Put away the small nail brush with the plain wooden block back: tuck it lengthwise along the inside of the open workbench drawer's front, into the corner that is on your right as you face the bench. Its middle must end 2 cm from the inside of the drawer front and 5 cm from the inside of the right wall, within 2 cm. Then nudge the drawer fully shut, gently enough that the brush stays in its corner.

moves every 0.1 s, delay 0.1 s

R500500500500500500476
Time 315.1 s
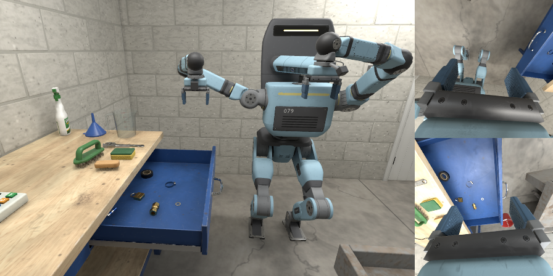C520 R488551516500600500600500492094e470520613 L603535466500600500400500508094e695504503

R496502498501497500500
R490504494502494500500
R483508490503490500500
R478511487504485500500
R474512485504483500500
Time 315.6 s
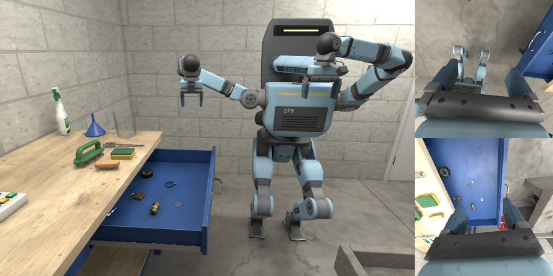C520 R482553512500600504600500504070e469520610 L603535466500600500400500508094e695504503

R473512484504483501500
R473512485505483502500
R473511485505482502500
R473511484504482502500
R473512484504483502500
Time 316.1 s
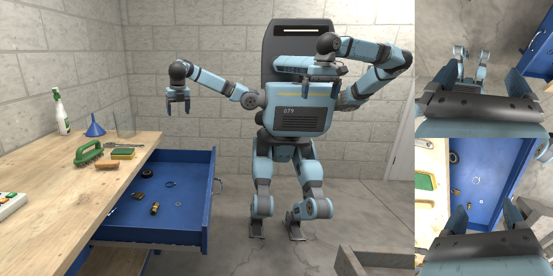C520 R467560504495599512593500538070e470519599 L603535466500600500400500508094e695504503

R473512484504483503500
R472512484504482503500
R472511484503482503500
R472512484503483504500
R472512483503483504500
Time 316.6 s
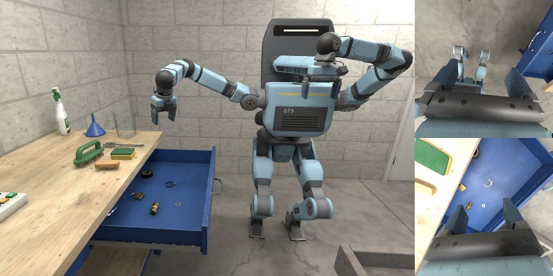C520 R452567495486598517575499567070e471517587 L603535466500600500400500508094e695504503

R473511483503482504500
R473511483502482505500
R472511483502483505500
R472511483502483504500
R472512483502482505500
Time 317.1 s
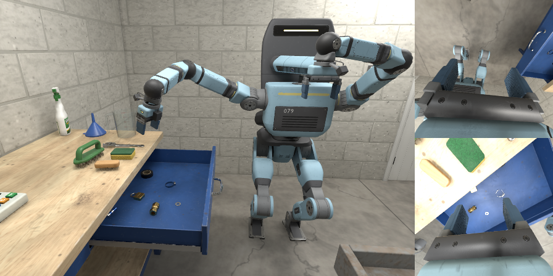C520 R436573486473595516548499587070e473518576 L603535466500600500400500508094e695504503

R472512482501482505500
R472511482500483505500
R472511482500483505500
R472511482500482505500
R473511482500482506500
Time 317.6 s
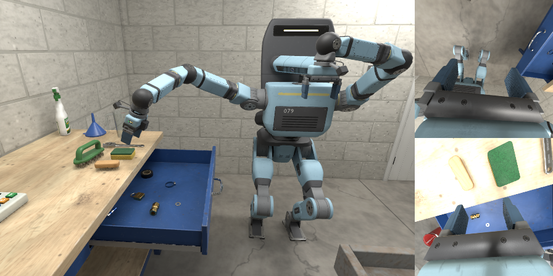C520 R420580476461592507516499599070e475523566 L603535466500600500400500508094e695504503

R474510483500483506500
R478508485499486504500
R484506489499490503500
R491503493499494502500
R496501497
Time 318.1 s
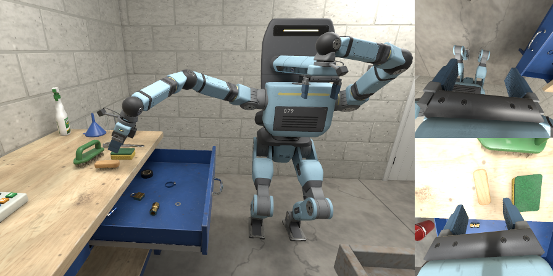C520 R409585469454589497491499600070e475529559 L603535466500600500400500508094e695504503

hold
hold
R500501500
R496507500
R492515499
R487524498
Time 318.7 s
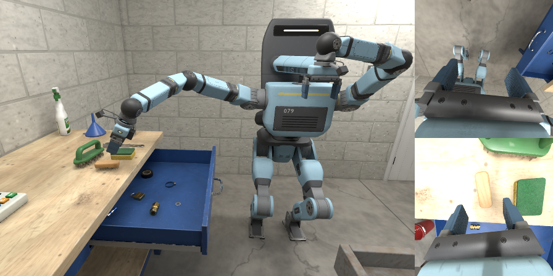C520 R407587468453588495489500599070e475530558 L603535466500600500400500508094e695504503

R485529498500501500500
R484530498
R485528498
R489521499e508508483
R494516499500500500500e514496477
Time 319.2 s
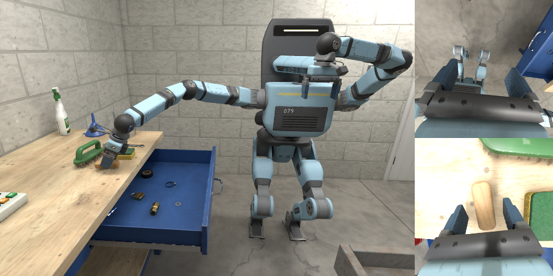C520 R399603467454589496491500600070e476541550 L603535466500600500400500508094e695504503

R496507499e518492476
R497501500500501501500e512494485
Re503498495
hold
R500501500500500500460
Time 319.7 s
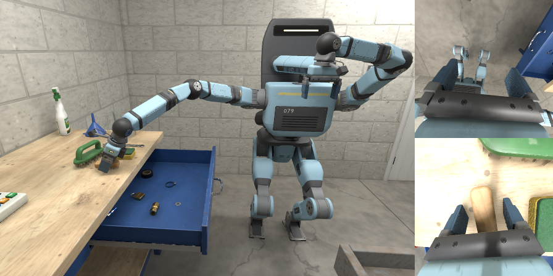C520 R397605467453588496491500600070e482539541 L603535466500600500400500508094e695504503

R500500500500500500460
R500500500500500500460
R500500500500500500460
R500500500500500500490
R500500500500500500490
R500500500500500500490
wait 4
R500489501500501500500
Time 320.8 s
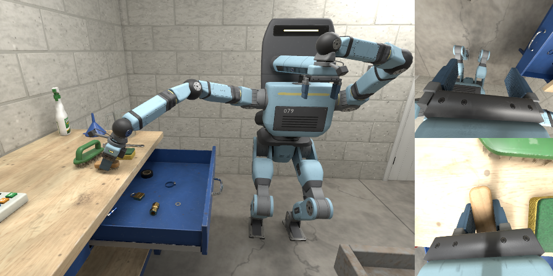C520 R397605466453588496491500600035e482539541 L603535466500600500400500508094e695504503

R502477502500504500500
R509470507500508500500
R516471513500512500500e506466510
R523481520500515499500e508462512
R529492524500517499500
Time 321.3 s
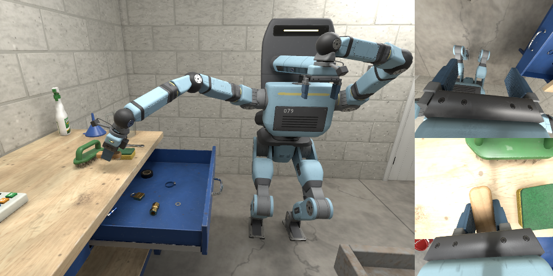C520 R401594470453588501503500600035e483528545 L603535466500600500400500508094e695504503

R531498526501518500500
R531500527501519500500e502475518
R531501527500519500500e495483524
R532502527500518499500e497484522
R533503526501518499500e501484518
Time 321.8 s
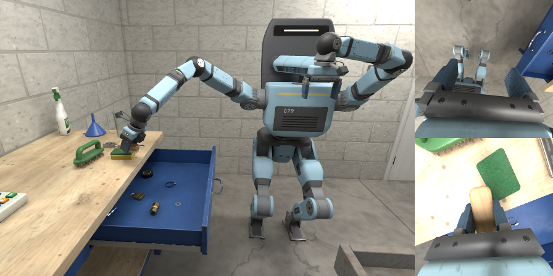C520 R417592484456588517536501593035e485512555 L603535466500600500400500508094e695504503

R534503526501519500500e498488519
R533505527500519500500
R533507527500519499500
R534508527501518499500e495495519
R535510527501518499500
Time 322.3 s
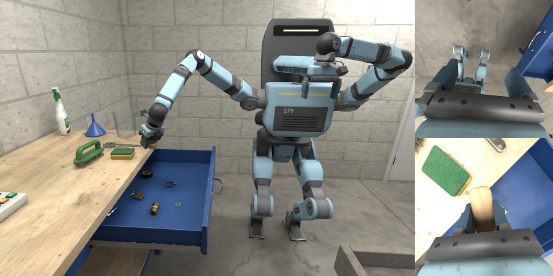C520 R435595499464588531566501575035e486504565 L603535466500600500400500508094e695504503

R535513528500519499500
R536514528500519500500
R537516528500518500500
R537518528500518499500e503493506
R537521529500519499500
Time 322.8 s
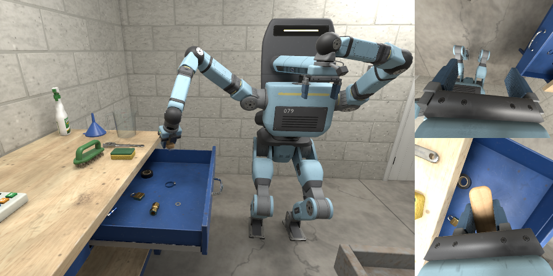C520 R455601514477588541588501548035e484501573 L603535466500600500400500508094e695504503

R538522529501519500500
R538523528500518499500e500498504
R538523528500518499500e500499503
R537522528500518500500e500500502
R534521526500517500500e499501501
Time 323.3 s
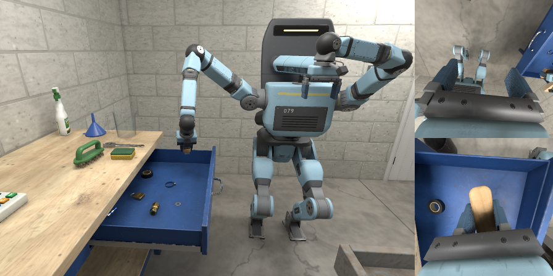C520 R474612528491588546598500518035e485499576 L603535466500600500400500508094e695504503

R527517520500513499500e498502501
R519512515500509499500e499502500
R510506507500505499500
R503501502
hold
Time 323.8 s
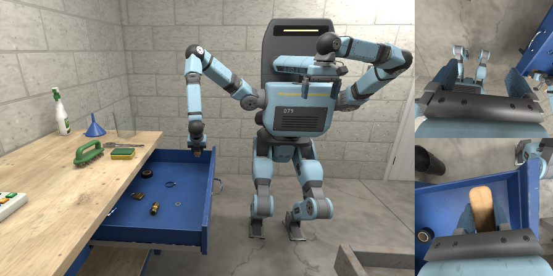C520 R489622540503588547600500493035e485499576 L603535466500600500400500508094e695504503

hold
R503511502
R506523504
R506529505
R505530504e495517482
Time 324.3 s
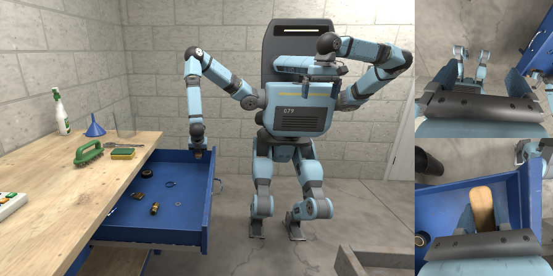C520 R491627541504588547600500492035e483502574 L603535466500600500400500508094e695504503

R503527503
R502522501
R501520501500501500500
R500518500500501500515
R500510500
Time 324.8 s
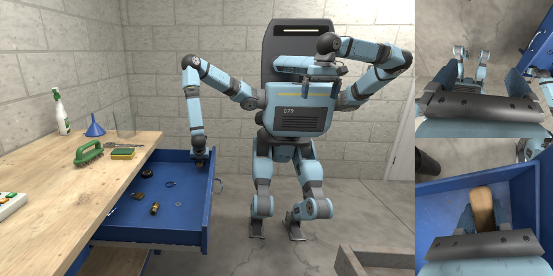C520 R492641542504588547600500492035e480512566 L603535466500600500400500508094e695504503

hold
R500500500
R500498500
R500489500e505489503
R498479500
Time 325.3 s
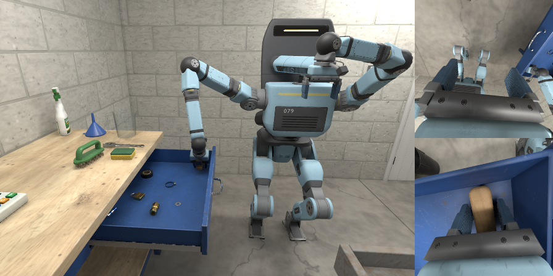C520 R492643542504588547600500492050e479514565 L603535466500600500400500508094e695504503

R491477501
R482482502
R472491503
R467500504e495503510
R474511504
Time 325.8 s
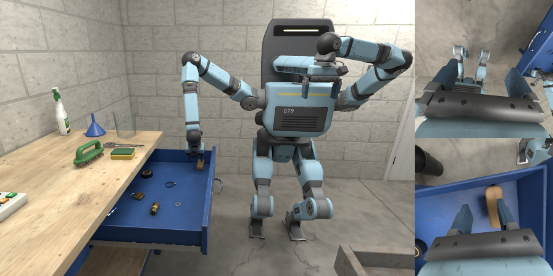C520 R484634543504588547600500492050e480508574 L603535466500600500400500508094e695504503

R486518502
R498518501
R506514500
R513507500
R516502500
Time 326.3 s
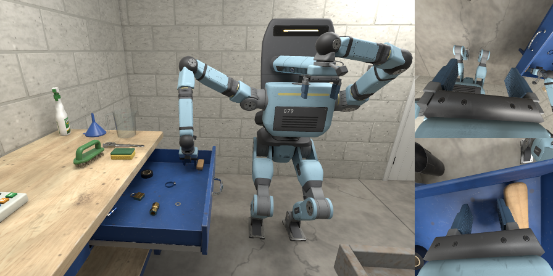C520 R478642544504588547600500492050e477514572 L603535466500600500400500508094e695504503

R517500500e505496491
R517500500
R517500499
R515500500
R509500500
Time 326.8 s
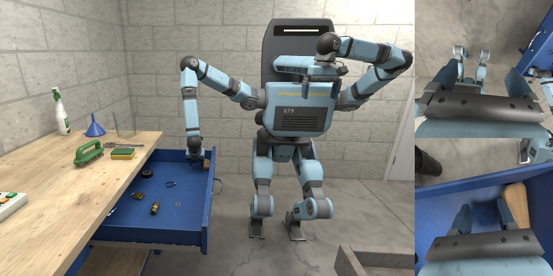C520 R488642544504588547600500492050e478513568 L603535466500600500400500508094e695504503

hold
hold
hold
hold
R494492499500499501500
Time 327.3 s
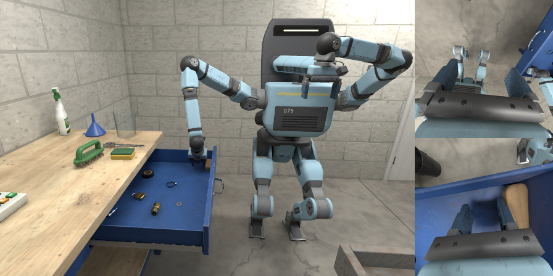C520 R490642544504588547600500492050e479513568 L603535466500600500400500508094e695504503

R489483499499499502500
R491471497498498504500e512475511
R496460495498497505500
R500454493498497507500e512472526
R504454491498496509460e504481533
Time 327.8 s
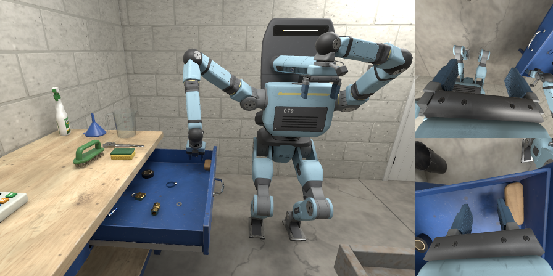C520 R486630543498589545600505495050e484502573 L603535466500600500400500508094e695504503

R515466488498495510460e502491521
R528479484497495511460e497502506
R539490481497495512460e497508488
R544497480497495513473e499511471
R546501480497495513500e504513460
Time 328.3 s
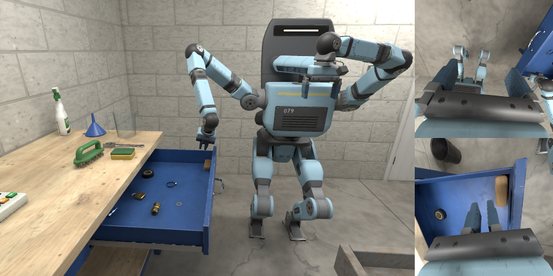C520 R495614536479589539597523502016e484498580 L603535466500600500400500508094e695504503

R546504479497495513500e505518453
R540513479497496513500e506527447
R530524479497496513500e507535443
R517537479497496512500e509540444
R506546481498496512500e509545449
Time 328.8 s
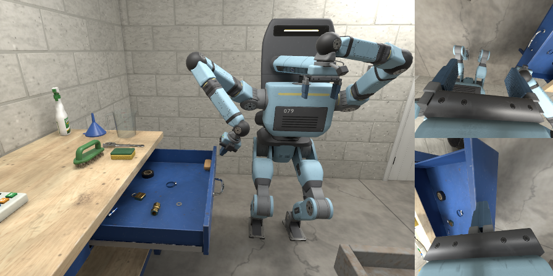C520 R519617525452582532587548508000e488510553 L603535466500600500400500508094e695504503

R499546484498497511500e513541456
R496541486498497508500e515530465
R491528491499498505500
R486514497499499503500
R485506500
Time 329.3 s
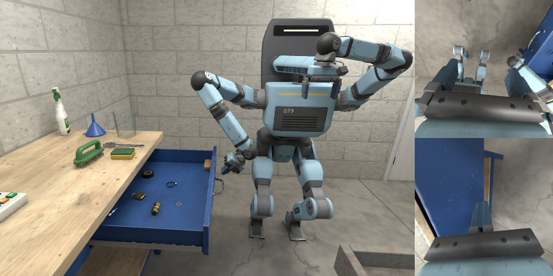C520 R520640515434571525575565512000e494529531 L603535466500600500400500508094e695504503

R487502501
R489500501
R489500501
R488500501
R486500501500500501500
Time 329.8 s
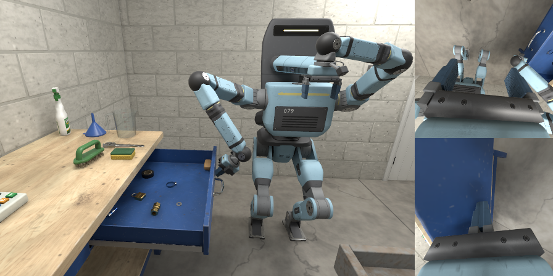C520 R513641515434571524575566512000e491529535 L603535466500600500400500508094e695504503

R481500501500500503500
R477500502499499504500
R475500502499499504500
R475500502499499504500
R476500502499499504500
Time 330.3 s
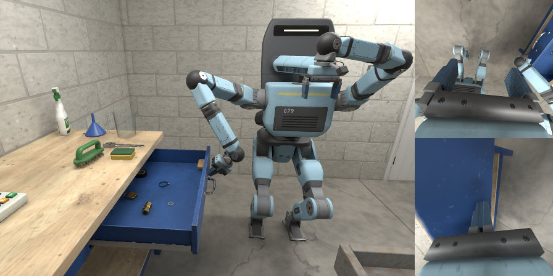C520 R503641516431568523572569512000e488528539 L603535466500600500400500508094e695504503

R476500502500499504500
R476500502500500504500
R476500502499500504500
R476500502499499504500
R476500502500499504500
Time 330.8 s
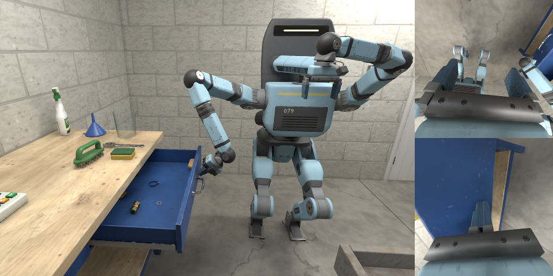C520 R490642517426564521566574512000e485528543 L603535466500600500400500508094e695504503

R476500501500499504500
R475500501499499504500
R476500501499499504500
R476500502499499504500
R476500501499499504500
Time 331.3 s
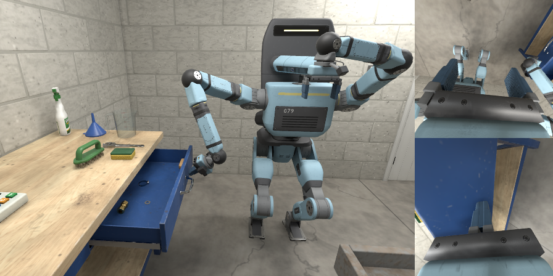C520 R478642518421558519561578512000e482528547 L603535466500600500400500508094e695504503

R476501502500500504500
R476501501500500504500
R476501501500499504500
R475501501499499504500
R475501501499499504500
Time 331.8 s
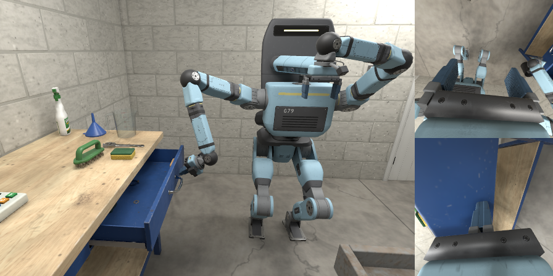C520 R465642519417553517555583512000e480528550 L603535466500600500400500508094e695504503

R476500501499499504500e499500502
R476500501499500504500
R476500501499500504500
R476501502499499504500
R476500501499499504500
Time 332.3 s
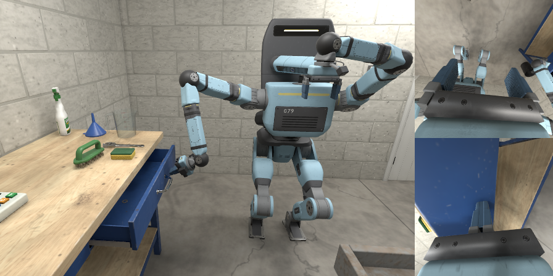C520 R452642520413547516548587511000e478529553 L603535466500600500400500508094e695504503

R476500501500500503500
R476500501500500503500
R476500501499499504500e499503500
R476500501499499504500e500503498
R476500501499499504500
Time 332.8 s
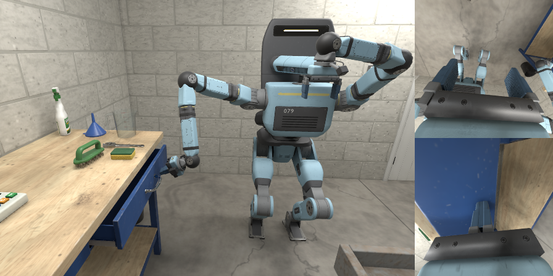C520 R440642521410541514543590511000e477531554 L603535466500600500400500508094e695504503

R477500502499500504500
R476500502499500504500
R476500502500499504500
R476500502500499504500
R478500502499500504500
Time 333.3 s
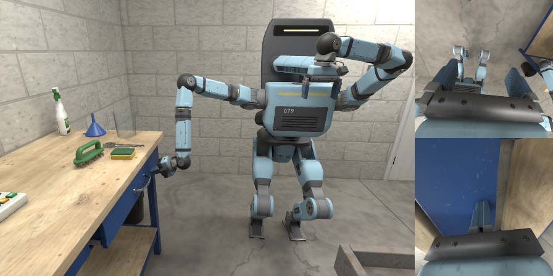C520 R427642522407534512536593511000e475534555 L603535466500600500400500508094e695504503

R480500502499500503500e499505499
R483500501
R485500501
R488501501
R490500501
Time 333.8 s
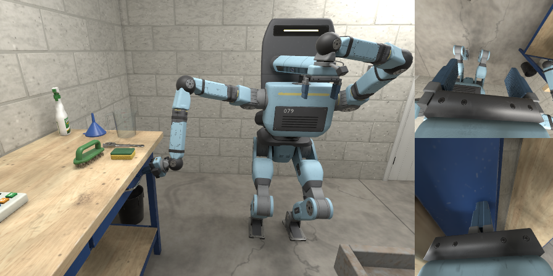C520 R417642523406531512532594510000e474536556 L603535466500600500400500508094e695504503

R490500501
hold
hold
hold
hold
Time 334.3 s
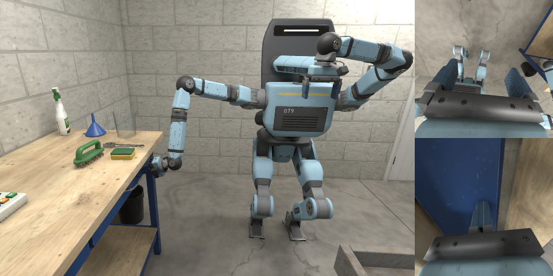C520 R416642523406531512533594510000e473536557 L604535466500600500400500508094e695504503

hold
hold
hold
hold
hold
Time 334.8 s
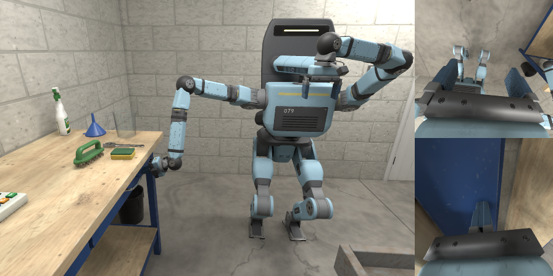C520 R416642523406531512533594510000e473536557 L604535466500600500400500508094e695504503

hold
R502500500
R516498499500500501540e504495495
R534495497500500498540e506490494
R544492496500501496540e506484498
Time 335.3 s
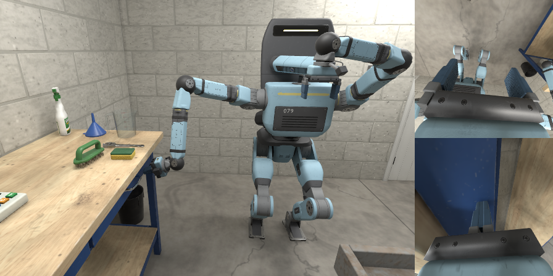C520 R421641523406531512532594510006e474535556 L603535466500600500400500508094e695504503

R548490497500501493540e506481501
R547489497499501490540e505479506
R538490497499501491537
R527492498500501493500
R514496499500501496500
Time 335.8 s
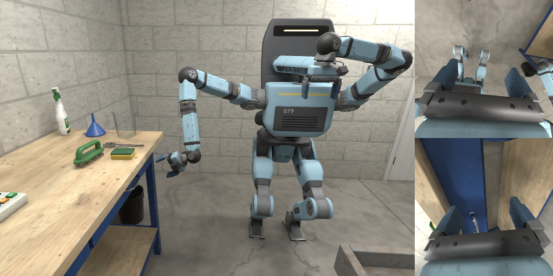C520 R444636521411544513546589508094e477526558 L603535466500600500400500508094e695504503

hold
R501501500
hold
hold
hold
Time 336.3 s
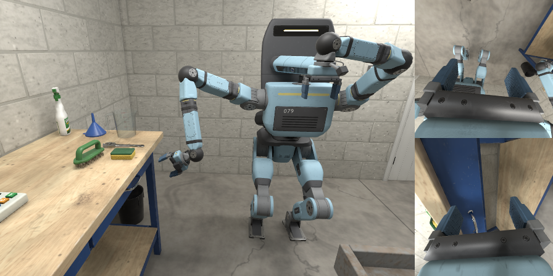C520 R447635521412546513548588508094e477525559 L603535466500600500400500508094e695504503

hold
hold
hold
hold
hold
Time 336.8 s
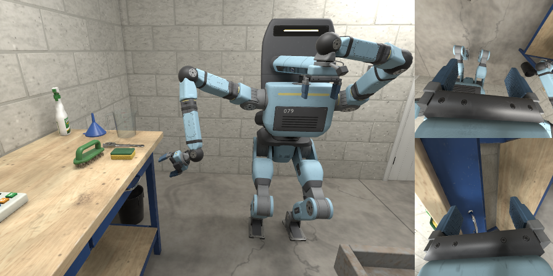C520 R447635521412546513548588508094e477525559 L603535466500600500400500508094e695504503

hold
